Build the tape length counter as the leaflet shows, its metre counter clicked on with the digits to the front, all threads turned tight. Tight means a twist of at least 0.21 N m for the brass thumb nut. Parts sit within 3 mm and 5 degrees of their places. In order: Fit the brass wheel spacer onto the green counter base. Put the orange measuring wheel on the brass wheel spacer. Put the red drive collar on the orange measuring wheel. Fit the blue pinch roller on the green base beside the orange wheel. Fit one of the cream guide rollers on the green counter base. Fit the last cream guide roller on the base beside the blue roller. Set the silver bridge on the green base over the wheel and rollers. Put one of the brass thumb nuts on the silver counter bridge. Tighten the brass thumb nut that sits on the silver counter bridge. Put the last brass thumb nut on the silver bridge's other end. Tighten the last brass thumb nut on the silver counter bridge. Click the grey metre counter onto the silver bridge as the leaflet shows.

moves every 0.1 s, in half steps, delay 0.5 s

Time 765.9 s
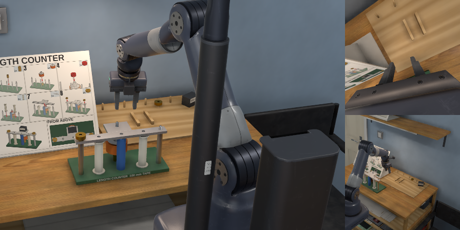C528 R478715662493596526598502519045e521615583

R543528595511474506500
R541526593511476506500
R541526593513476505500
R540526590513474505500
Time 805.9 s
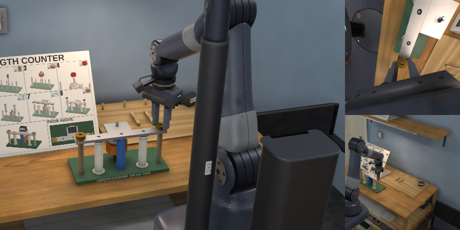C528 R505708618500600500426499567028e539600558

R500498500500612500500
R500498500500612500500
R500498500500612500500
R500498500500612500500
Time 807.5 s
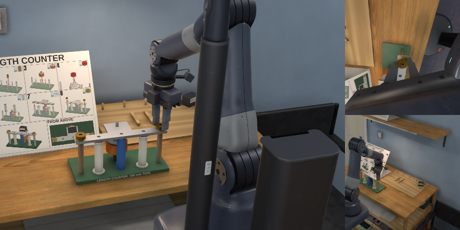C528 R505708618500600500562500421028e539600559

hold
R502498500500504500511
hold
hold
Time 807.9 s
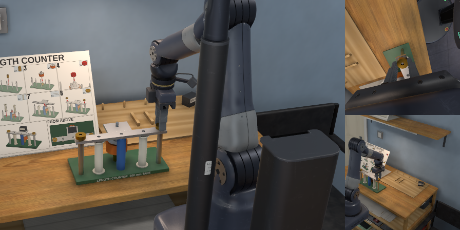C528 R505708618500600500528500404028e539600559

hold
R500494498500500500500
R500468498500498498500
R505444507501496496515
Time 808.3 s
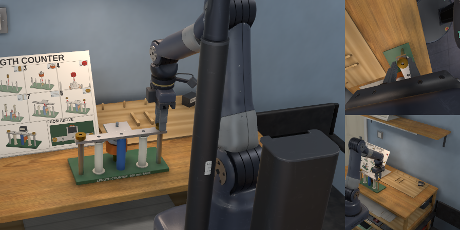C528 R505708618499600500527500404035e539600559

R513454542504492493500
R524484581506486489500
R529512600509484486500
R531524605509484486500
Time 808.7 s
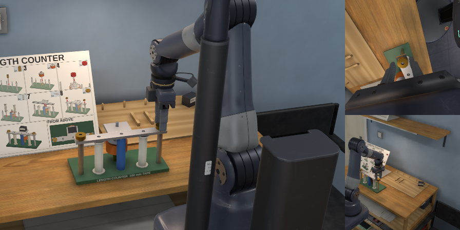C528 R505707618500600500527500404039e539600558

R529528602509486488500
R531530605509486488500
R529530604509484488500
R529530604509484486500
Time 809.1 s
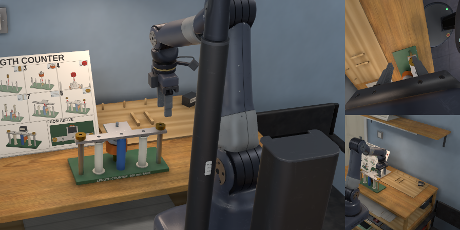C528 R509699630506600504534502406054e539600560

R531530603509484486500
R529530602511486488500
R529530604511486488500
R529530604511484486500
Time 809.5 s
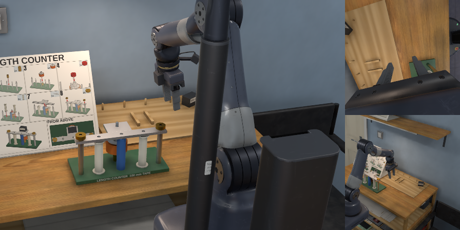C528 R515706652515598511544503410054e535607575

R529528604509484486500
R527528602509484488500
R527528602509484488500
R529528604511484488500
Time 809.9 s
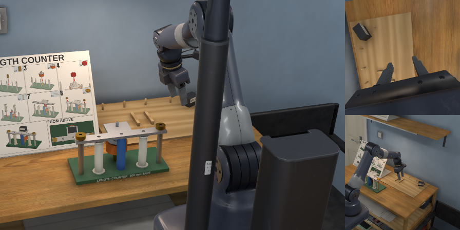C528 R521712675523596519554504416054e532617590

R527528604511486488500
R526526600511486488500
R523522583508486490500
R516516561506490491500
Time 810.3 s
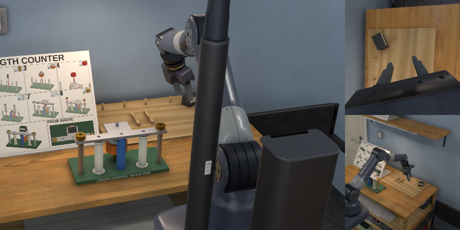C528 R527718697530592527563502423054e531630605

R509508533
R504502511502498498500
hold
hold
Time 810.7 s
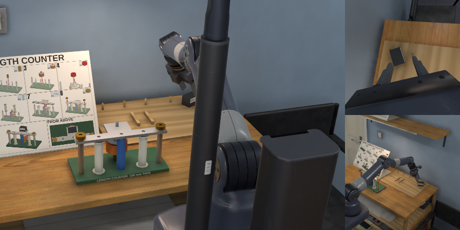C528 R533724719535587536571501430054e532650617

hold
hold
hold
R498496498
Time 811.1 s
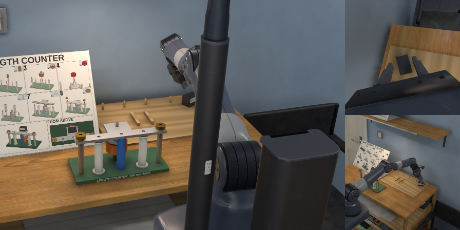C528 R534726725536585539574500432054e532661621

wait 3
R501516496
R501534496
R501540496
R501536496
R501520496
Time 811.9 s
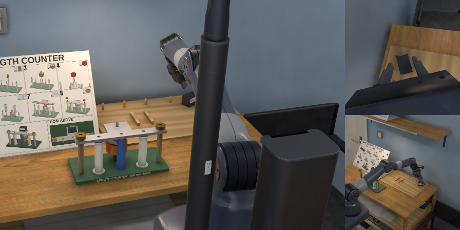C528 R534726725536585539574500432054e532660621

R500506498
hold
R500498498502498500460
R500498498502498500460
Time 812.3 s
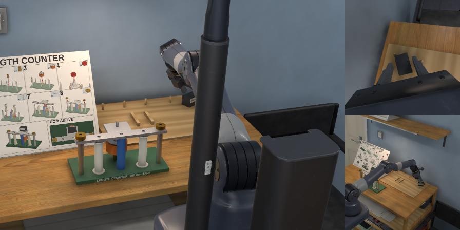C528 R534732725536585539574500432054e531662622

R502496498500500500460
R502498498500500500460
R500498498500500502500
hold
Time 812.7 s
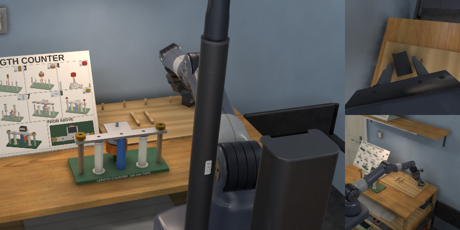C528 R534735725536585539574500432054e531664622

hold
hold
R503484488500502498500
R501470476
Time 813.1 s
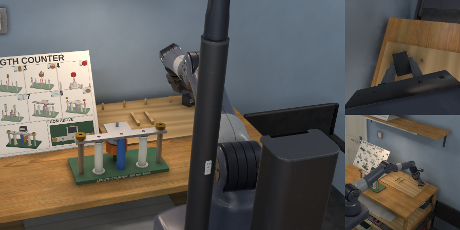C528 R534734725536585540574500433037e531663622

R484460450500504500500
R465460425498510500500
R452462412498512500500
R450466409500512500500
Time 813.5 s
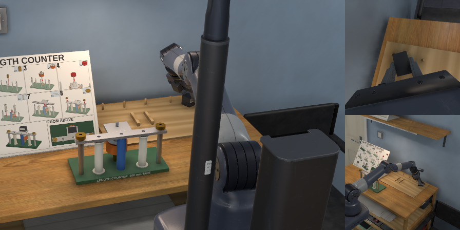C528 R534734725535585539574501433037e532663622

R448466407500512500500
R448464407498514500500
R446466407498514500500
R446466407500512500500
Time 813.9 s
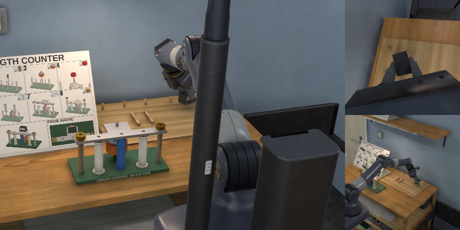C528 R529727713538585537570500429037e529649616

R448466407500512500500
R448464407500514500500
R446464409500514500500
R448466409498512500500
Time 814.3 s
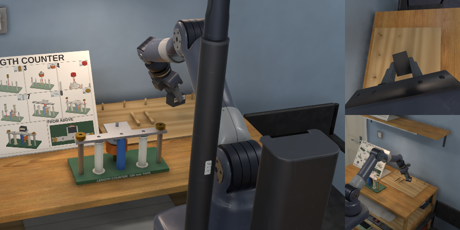C528 R518720693541585534564500423037e524634605

R448466407498512500500
R448466409500512500500
R446466409500512500500
R446466409500514500500
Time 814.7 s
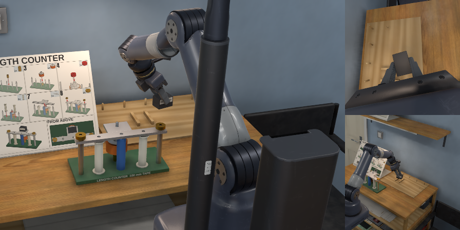C528 R506713673544585530556500417037e519624593

R448466407500514500500
R448466409500512500500
R446466409498512500500
R450472411498512500500
